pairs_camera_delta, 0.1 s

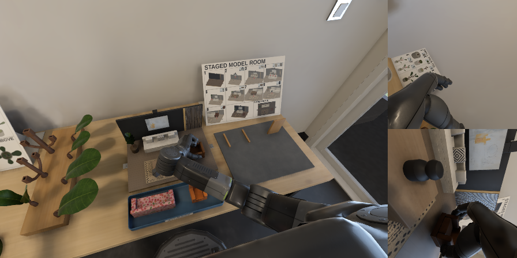R 13 91 743, 69 29 66, -27 -74 61, 53, tips 16 13 124, 24 81 125, 6 81 125, -10 43 56, -22 42 51. L -532 140 255, 35 -80 49, 94 29 -19, 96, tips 15 12 123, 21 -106 124, 4 -106 125, -13 -107 122, -28 -104 102. Base. Head -14 50. Camera 664, 0 -64 -77

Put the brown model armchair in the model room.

R: position x=-1 y=+3 z=+3 grip=-15 thumb thumb_x=+0 thumb_y=+18 thumb_z=-2 index index_x=-1 index_y=-9 index_z=-1 middle middle_x=+0 middle_y=-9 middle_z=-2 ring ring_x=+0 ring_y=+0 ring_z=+0 little little_x=+0 little_y=+0 little_z=+0 | L: position x=+0 y=+0 z=+0 | base forward=+0 left=+0 turn_left=+0.0
